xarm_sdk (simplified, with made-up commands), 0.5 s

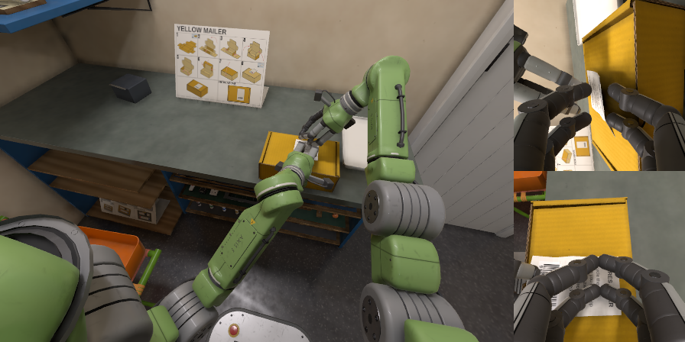R 640 -11 917, 0 56 -83, 100 -1 0, 0, tips 18 -7 146, 18 6 146, -18 7 145, -18 -6 145. L 554 -17 914, 88 -20 -44, -42 10 -90, 16, tips 19 16 147, 18 -16 147, -18 -16 146, -18 16 147. Base. Head 14 50. Camera 108 18 1362, 62 15 -77, 24 -97 0
right.set_servo_cartesian([640.1, -11.1, 916.9, -179.7, -33.8, 89.5])
right.set_gripper_position(0)
right.move_thumb(18.1, -6.8, 145.8)
right.move_index(18.4, 6.1, 146.0)
right.move_middle(-18.4, 7.3, 145.4)
right.move_ring(-18.4, -6.0, 145.5)
left.set_servo_cartesian([553.9, -17.0, 913.7, -115.8, 0.3, -102.9])
left.set_gripper_position(108)
left.move_thumb(18.8, 16.0, 147.0)
left.move_index(18.4, -16.1, 146.7)
left.move_middle(-18.4, -16.2, 146.4)
left.move_ring(-18.4, 16.3, 146.6)
base.move(0.0, 0.0, 0.0)
head.move(13.9, 49.9)

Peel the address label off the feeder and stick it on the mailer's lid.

right.set_servo_cartesian([654.2, -28.0, 924.7, -173.8, -21.0, 57.2])
right.set_gripper_position(116)
right.move_thumb(18.1, -16.9, 146.1)
right.move_index(18.4, 16.8, 146.9)
right.move_middle(-18.4, 14.6, 146.4)
right.move_ring(-18.4, -14.4, 146.4)
left.set_servo_cartesian([563.8, -19.7, 914.1, -115.8, 0.3, -102.9])
left.set_gripper_position(106)
left.move_thumb(18.7, 16.2, 147.1)
left.move_index(18.4, -16.2, 147.0)
left.move_middle(-18.4, -16.1, 147.2)
left.move_ring(-18.4, 15.9, 146.7)
base.move(0.2, 0.0, 0.0)
head.move(13.8, 49.8)
